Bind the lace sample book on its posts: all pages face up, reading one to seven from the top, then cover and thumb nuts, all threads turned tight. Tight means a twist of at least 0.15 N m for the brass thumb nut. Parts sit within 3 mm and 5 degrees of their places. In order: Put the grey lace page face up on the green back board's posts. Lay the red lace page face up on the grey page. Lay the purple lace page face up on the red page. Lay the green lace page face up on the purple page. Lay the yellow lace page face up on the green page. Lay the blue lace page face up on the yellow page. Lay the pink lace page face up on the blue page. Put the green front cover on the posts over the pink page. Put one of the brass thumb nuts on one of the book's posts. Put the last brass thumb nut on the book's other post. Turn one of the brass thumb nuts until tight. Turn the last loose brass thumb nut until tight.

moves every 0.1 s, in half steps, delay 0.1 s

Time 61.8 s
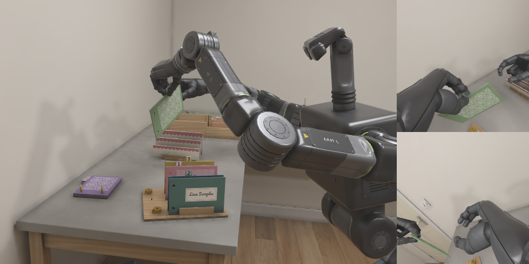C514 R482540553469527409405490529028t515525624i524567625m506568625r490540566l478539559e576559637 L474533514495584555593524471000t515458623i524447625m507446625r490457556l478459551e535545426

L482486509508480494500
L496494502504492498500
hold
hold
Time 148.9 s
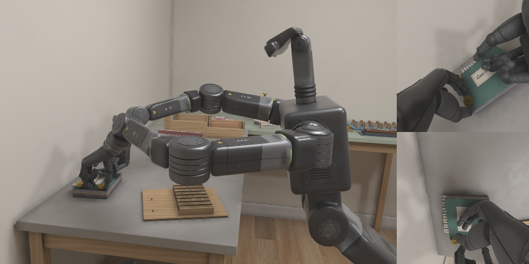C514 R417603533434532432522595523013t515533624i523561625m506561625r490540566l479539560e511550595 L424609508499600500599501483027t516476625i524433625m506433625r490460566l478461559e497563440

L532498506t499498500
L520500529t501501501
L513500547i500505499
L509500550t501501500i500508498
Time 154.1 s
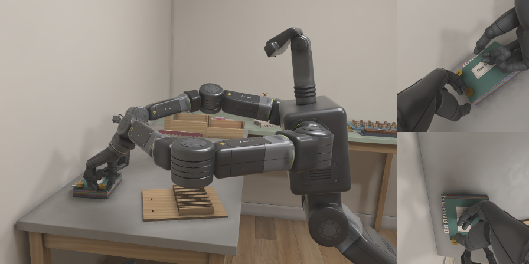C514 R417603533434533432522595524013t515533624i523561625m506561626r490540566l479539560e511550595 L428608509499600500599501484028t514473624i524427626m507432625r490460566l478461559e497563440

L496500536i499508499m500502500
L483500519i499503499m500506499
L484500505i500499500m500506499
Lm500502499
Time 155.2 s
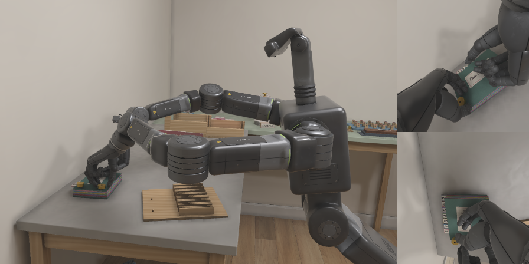C514 R417603533434532432522595523013t515533624i523561625m506561625r490540566l479539560e511550595 L426609515499600500599501483025t515473624i524433625m506433625r490460566l478461559e495563445

L498500502
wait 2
Rm501516503
L498500500
L492498500500500498500
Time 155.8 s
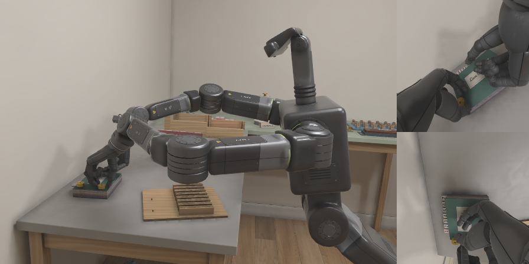C514 R417603533434532432522595523013t515533624i523561625m506561625r490540566l479539560e511550595 L426609515499600500599501483025t515473624i524433625m506433625r490460566l478461559e495564445

Rm501516502 L488498493
L487498481
L490500468
L494500462e509494473
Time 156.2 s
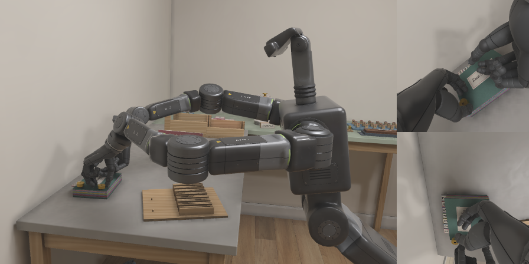C514 R417603533434532432522595523013t515533624i523561625m506561625r490540566l479539560e511550595 L424609512500600500599500483029t520477625i524433625m506433625r490460566l478461559e495564444

L506500464t494496499
L524500471t494493499
L536502494t498497500
L527500519t501500500
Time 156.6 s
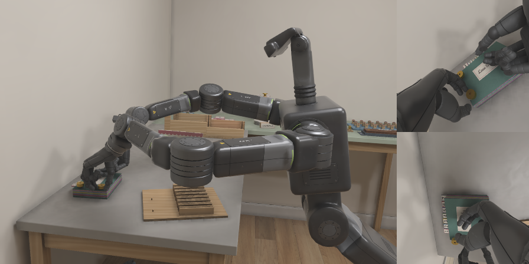C514 R417603533434532432522595523013t515533624i523561625m507561625r490540566l479539560e511550595 L428609506500600500599500484026t514472624i524430626m506433625r490460566l478461559e498563437

Rm500516502 L516500537
L513500551i500507499
L502500542i500510499
L487500527i499508498
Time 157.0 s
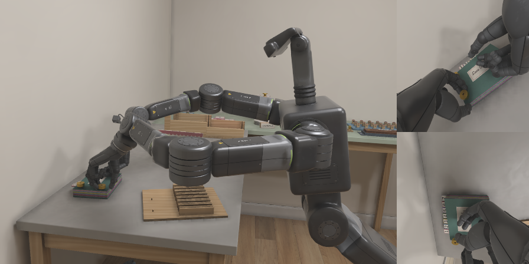C514 R417603533434533432523594524013t515533624i523561625m506561625r490540566l479539560e511550595 L429609513500600500599500484028t515473624i524433625m506427627r490460566l478461559e496563442

L482500505i500502499m501507498
L487498483i500498500
L495498478m500501500
Rm501515502 Lm500499500
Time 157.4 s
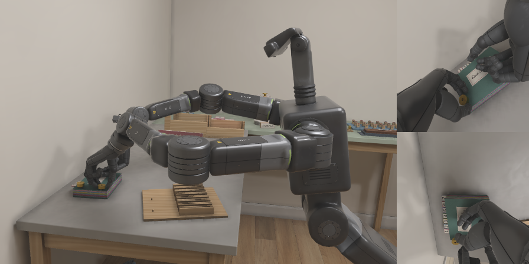C514 R417603533434532432522595523013t515533624i523561625m506561625r490540566l479539560e511550595 L426609511500600500599500483025t515473624i524434625m507434625r490460566l478461559e496564442

hold
Lm500499500
hold
Lt500498500i500502500m500502500
L500500502500504500500t500496500i500504500m500504500
L500500502500510500500m500505500
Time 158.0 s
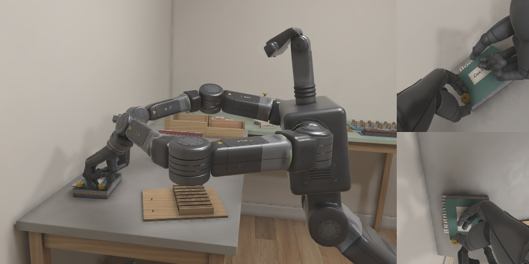C514 R417603533434532432522595523013t515533624i523561625m506561625r490540566l479539560e511550595 L426609511500600500599500483024t515473624i524434625m507434625r490460566l478461559e496564442

L500500500500522500500t500496500i500504500m500505500e503496490
L500500500500534500500t500501500i500504500m500505500
L500500500500546500500t499500500i500500501m499500500
L500500500500556500500t501483495i499507498m499507497r500500499l501500499
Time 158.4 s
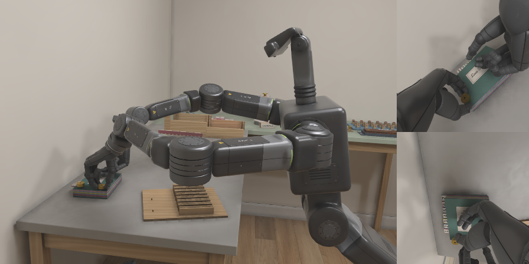C514 R417603533434532432522595523013t515533624i523561625m506561625r490540566l479539560e511550595 L426609511500600500594500465019t515472624i524437626m507439626r490460566l478461559e497564439

Rm500515502 L502500500500562500500t504466486i497516493m499514492r500500497l501500497
L500500500500562500500t506457477i496522490m499521489
L500498502500562500500t504462480i497520491m500518490r500500497
L500498504500564502500t500470486i498517493m499514493r500500497l501500498
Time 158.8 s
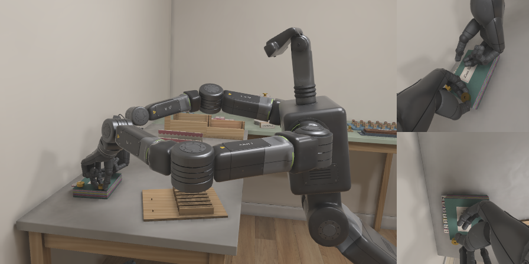C514 R417603533434532432522595523013t515533624i523561625m506561625r490540566l479539560e511550595 L426609510501600500571500429013t519467624i523437625m507440624r490460563l479461557e497567439

L502498506500564500500l501500498
L504498506498564500500t499465483i495518493m496516492r500500497l500500498
L502498504498564500500t500462480i495520491m499517491r500500497l500500498
L502498504500562500500t500461478i496521491m500517491l500500498
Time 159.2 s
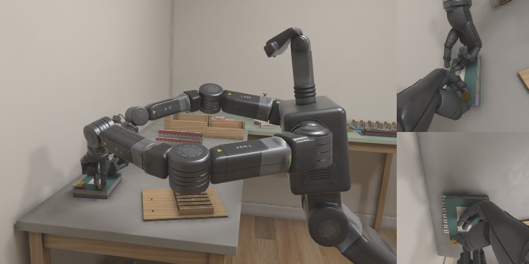C514 R417603533434532432522595524013t515533624i523561625m506561625r490540566l479539560e511550595 L426609511500600500533500406012t519467624i524438625m505442624r490460560l479461555e495569447

Rm501515502 L502498504500548500500i497522490r500499497l500499498
L502498504500534500500l500499498
L502498504500524500500
L500498504498522500500t499462479i495521491r500499499l500499499
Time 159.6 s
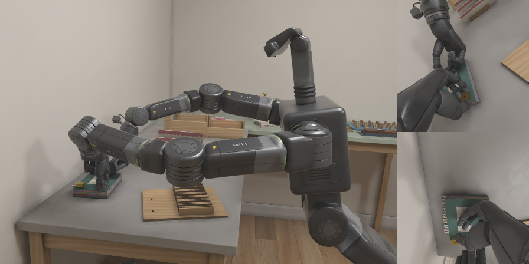C514 R417603533434533432522595524013t515533624i523561625m506561625r490540566l479539560e511550595 L426609511500600501503501400011t519466623i525439625m503442624r490459557l479460552e493568456

L500498504498522502500t498463480
L502498504498520502500
L502498504498512500500t497464481m502515492r499498499l500499499
L500498504498506500500
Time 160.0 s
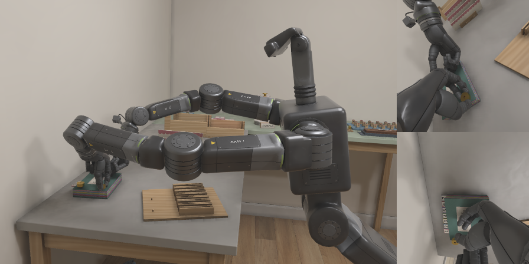C514 R417603533434532432522595523013t515533624i523561625m506561625r490540566l479539560e511550595 L426609511500600500489500401011t519466623i525438625m503442624r490458556l478459551e492566462

hold
Lt496465482i496520492
hold
L502498502498496500500t496481493i498510497m501508497
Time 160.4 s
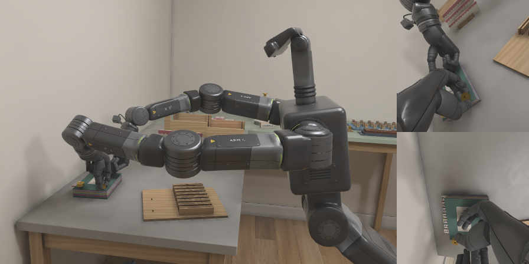C514 R417603533434533432523595523013t515533624i523561625m506561625r490540566l479539560e511550595 L426609511500600500488500401011t519466623i525438625m504442624r490457556l478458551e492566463

L502498502498488500500t501500500i499500500m500501500
Rm500515502 L502500502498470500500t500501500i499499500m500499500e507506448
L502500502500444500500t500501500i500498500m500499500
L502500500500426500500t500500499i500498499m500498499
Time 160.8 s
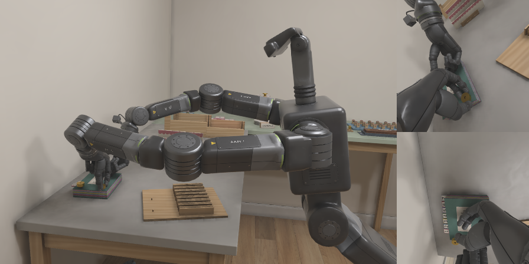C514 R417603533434532432523595523013t515533624i523561625m506561625r490540566l479539560e511550595 L426609511500600499503499400016t519470624i525437625m504441624r490457556l478458551e493568453

L502500500502418500500t501501499i500497499m500497499
L500498502502414500500t501502499i500496500m499496499
L502498502502412500500t501502499e514476455
L502498504500412500500t500501500i500500501m500499501e507486478
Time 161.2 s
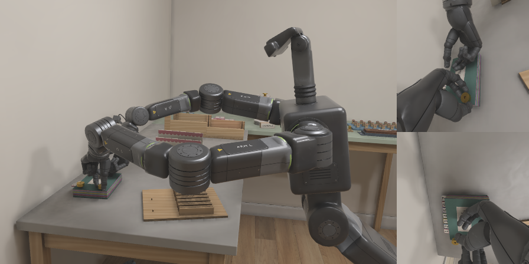C514 R417603533434532432522595523013t515533624i523561625m506561625r490540566l479539560e511550595 L426609511500600500559500419022t519472623i525433625m504437624r490457556l478458551e497566439

L500498502500410500500t499502501m501499501r500502502l501501502e500512500
L498500502502404498500t497501501i499501500m502499501r500501504l500501503
L498498502502416500500t497501501m502498501r500502507l501502506
Rm501514502 L500496502500452502500l500501503
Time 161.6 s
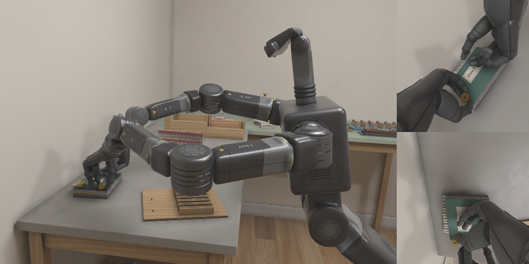C514 R417603533434532432522595523013t515533624i523561625m506561625r490540566l479539560e511550595 L426609511501600500596500471024t517473624i524434625m505435625r490458558l478459553e496567441

L500498500m501498500r500500504
Lt499500500r500500502l500500502
Lr500500502
L500500502t499498500i500501500m500502500r500501503l501501504
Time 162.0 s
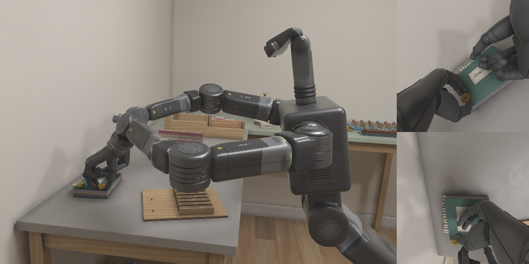C514 R417603533434532432522595523013t515533624i523561625m506561625r490540566l479539560e511550595 L426609511499600500599501483025t516474624i524434625m506433625r490459563l478460556e496567442

L500500502500504498500t499496500i500504500m500504500
L500500502500508498500t500496500
L500500502500520500500t500496500i500504500m500504500
L500500502500532500500t500501500i500504500m500504500
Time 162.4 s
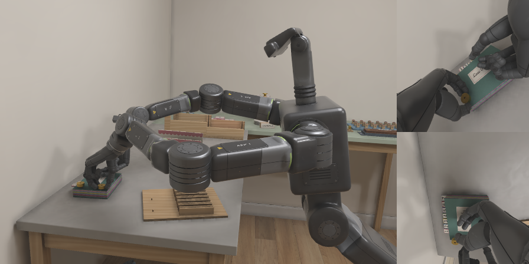C514 R417603533434532432522595523013t515533624i523561625m506561625r490540566l479539560e511550595 L426609511500600500598500479020t515471624i524437625m506437625r490460566l479461559e496568441

L500500500500546500500i500504500m500504500
L500500500500556500500t501492498i499503499m500502499
Rm500514502 L500500500500562500500t503474491i498511496m500509495r500500497l500500498
L502500502500562500500t505460481i496519492m499516491
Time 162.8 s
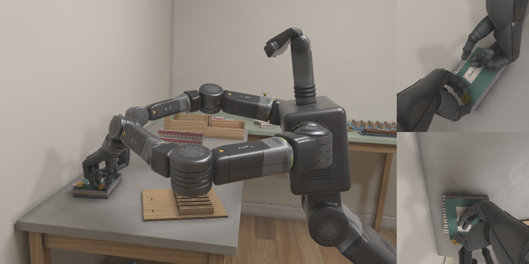C514 R417603533434532432523595523013t515533624i523561625m506561625r490540566l479539560e511550595 L426609511500600500585500447017t515470624i524438626m506439625r490460566l479461560e497569439

L500498502500564500500t504463483r500500497l501500497
L500498504500564500500t502463482i496521491m499516492r500500497l501499497
L500498504500564500500t501461478i497523489m500517491r500500497
L500498504500562502500t499461478i497524489m501515492l501499498
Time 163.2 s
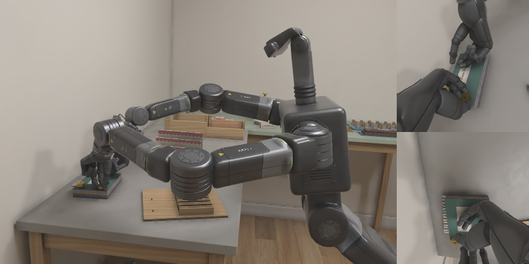C514 R417603533434533432522595524013t515533624i523561625m506561625r490540566l479539560e511550595 L426609511501600500554500416011t521466624i523438625m503443623r490460562l479460556e496571443

L500498504500564502500t497462478r500500497l500500498
L498496504500564502500t496465480i492517492l500500498
L500498506498564500500t494468483i491516493r500499497l500500498
L500498508498562500500t492470485i491516493m503512493l500499498
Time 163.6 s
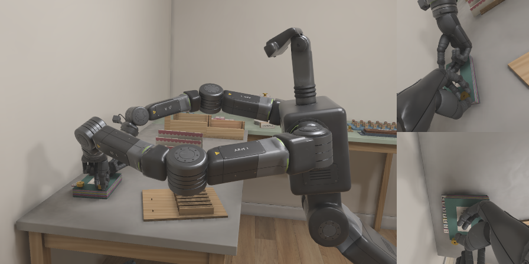C514 R417603533434533432522595524013t515533624i523561625m506561625r490540566l479539560e511550595 L426609510500600500512500401006t523463622i528440625m503443623r490460559l479460553e493570454

L502498508498542500500t490473487i493518493r500499498
Lt488475488i494518493m502511494r500499498
R504526500 Lt487475488m501510495l500499499
Lt486476488i495518493m501509495r500499499
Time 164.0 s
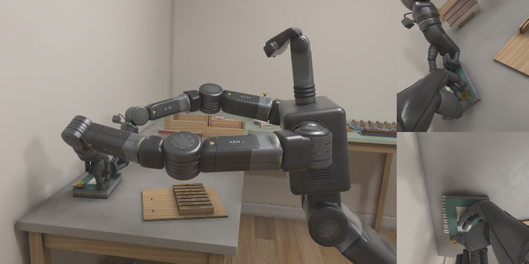C514 R417603533434533432523595524013t515533624i523561625m506561625r490540566l479539560e511550595 L426609510500600500489500401008t524464623i527437625m504443623r490459557l478459552e492567463

Lt486475488i494521492m502510495r500498499
L504498508498498500500t492486495i496512496m502506497r500499500
L504498506498492500500t499499500i499501500m500501500r500501500
L504498506500474500500t501500500i500499500m500499500e505512454
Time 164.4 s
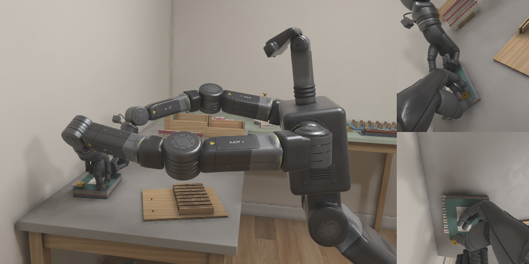C514 R417603533434533432523595524013t515533624i523561625m506561625r490540566l479539560e511550595 L426609510500600500491500400009t524465623i527437625m503443623r490457556l478458551e492568461

L504498506500448500500t500501500i500498500m500498500
Rm501513502 L504498504500428498500t499500499i500498500m500497500
L504500502500416498500t499500499i500497500m500497500
L504500502500410500500t496504500i499497500m501493501r500500503l500501501e520494431
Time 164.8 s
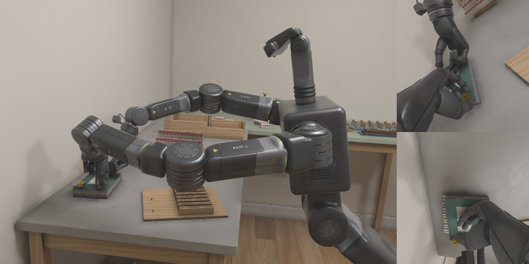C514 R417603533434533432522595524013t515533624i523561625m506561626r490540566l479539560e511550595 L426609511500600500529500404016t524469624i527435626m503441624r490459556l478458551e495571446

Rm501513501 L502500502500408500500t493505500i498498500m502492501r500501503l501503503
L502498504500410500500t491505501i498500500m503492501r500501507l500501504e509508477
L500500502500406500500t494503501m502497501l500501503e502526502
L498500502500402500500t498501501l500500502
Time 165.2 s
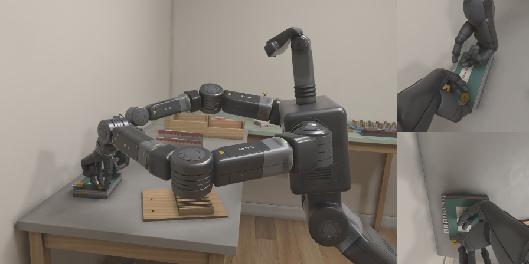C514 R417603533434532432522595523013t515533624i523561625m507560624r490540566l479539560e511550595 L427609511501600500581499441026t516474624i525433626m505432625r490460561l478460554e497572440

Rm500515503 L498496502500420502500i499500500r500500502l500500502
L500498502500458502500t500499500r500500502
L500500500500486500500
Lr500500502l501500502
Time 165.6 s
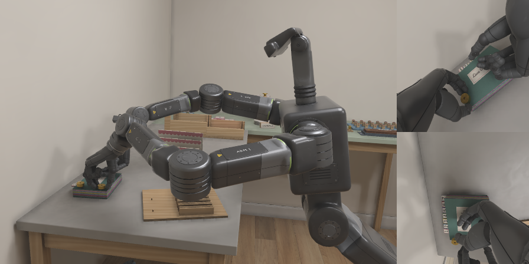C514 R417603533434532432522595523013t515533624i523561625m506561625r490540566l479539560e511550595 L426609511500600500598500482026t515474624i524433626m506432625r490460565l478460557e496572443

Rm501515502
L500498502500502500500t500497500i500503500m500503500l501501503
L500498500500504500500t500495500i500506500m500505500
L500498500500510500500t500495500m500505500
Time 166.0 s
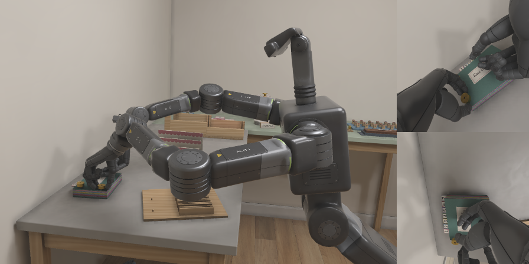C514 R417603533434532432522595523013t515533624i523561625m506561625r490540566l479539560e511550595 L426609511500600500598500482023t515472624i524434626m506434625r490460566l479461559e496572443

L500500500500522500500t500495500i500506500m500505500
L500500500500534500500t500499499i500502499m500501499
L500500500500546500500t501482494i498509497m500508497r500500498l500500498
L500500500498556500500t503466485i497517493m499515492r500500497l500500497
